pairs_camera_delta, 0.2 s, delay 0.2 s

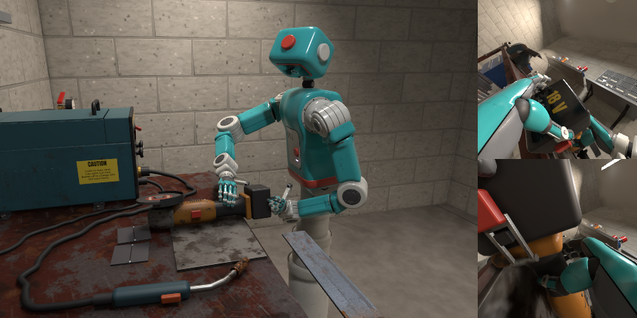R -27 130 946, -10 94 -34, 23 -31 -92, 38, tips 10 8 82, 14 56 83, 2 57 83, -8 58 80, -19 52 72. L 71 99 977, -84 -46 -28, -28 -8 96, 63, tips -2 1 80, 14 -84 73, 0 -79 79, -9 -85 71, -20 -82 56. Camera 432, 0 -96 -28

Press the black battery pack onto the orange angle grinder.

R: position x=+2 y=+0 z=+0 rotation rx=+0.0 ry=+0.2 rz=-0.1 grip=-15 thumb thumb_x=+5 thumb_y=+38 thumb_z=-17 index index_x=-1 index_y=-22 index_z=-5 middle middle_x=+1 middle_y=-14 middle_z=-2 ring ring_x=+0 ring_y=-7 ring_z=+0 little little_x=+1 little_y=-2 little_z=+0 | L: position x=-7 y=-1 z=-4 rotation rx=+0.0 ry=+0.5 rz=+0.3 grip=-6 thumb thumb_x=+4 thumb_y=-23 thumb_z=+2 index index_x=+0 index_y=+0 index_z=+0 middle middle_x=+3 middle_y=+23 middle_z=+2 ring ring_x=+0 ring_y=+0 ring_z=+1 little little_x=+0 little_y=+2 little_z=+3
